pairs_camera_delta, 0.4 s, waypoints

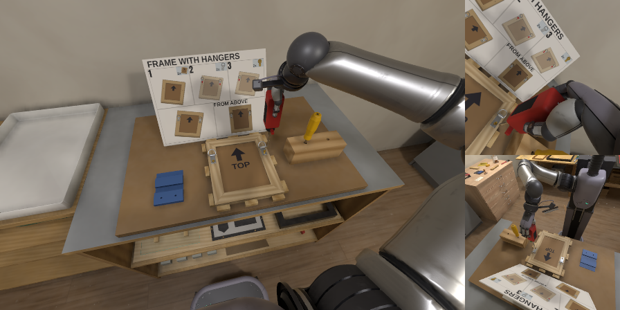R 114 -133 524, 1 65 76, -7 -76 65, 36, tips 13 14 105, 18 62 105, 4 63 105, -11 57 102. Base. Head -12 52. Camera 578, 0 -62 -79

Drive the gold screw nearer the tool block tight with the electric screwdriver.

position x=-2 y=+5 z=+6 rotation rx=+0.4 ry=-1.2 rz=+0.9 grip=-15 thumb thumb_x=+2 thumb_y=+39 thumb_z=-15 index index_x=-1 index_y=-22 index_z=-7 middle middle_x=-1 middle_y=-14 middle_z=-4 ring ring_x=+2 ring_y=-5 ring_z=-1 | base forward=+0 left=+0 turn_left=+0.0
